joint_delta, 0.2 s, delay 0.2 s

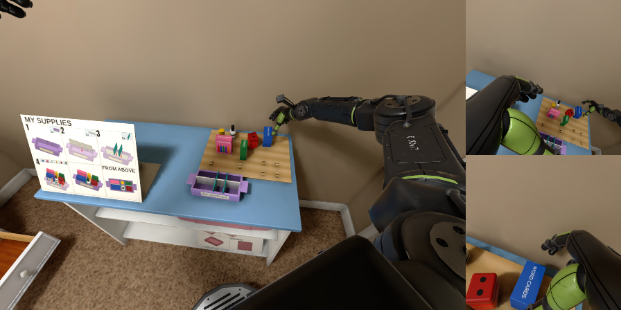R joints 83 58 -115 58 104 -17 39, 622 -487 874, 23 36 -91, 85 -53 1, 94, tips 15 -8 124, 24 101 125, 7 101 125, -10 40 66, -22 39 59. L joints 100 38 -40 96 95 -90 82, 440 80 1391, -12 -77 -62, -99 7 11, 96, tips 15 12 123, 21 -106 124, 4 -106 125, -13 -107 122, -28 -104 102. Torso joints 455. Base. Head -25 48. Camera 95 -36 1422, 60 -29 -75, -43 -90 0

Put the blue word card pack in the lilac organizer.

R428461539443533528460499t500500500i500500500m500500501r500500500l500500500 L500500500501500500501500 B500500500
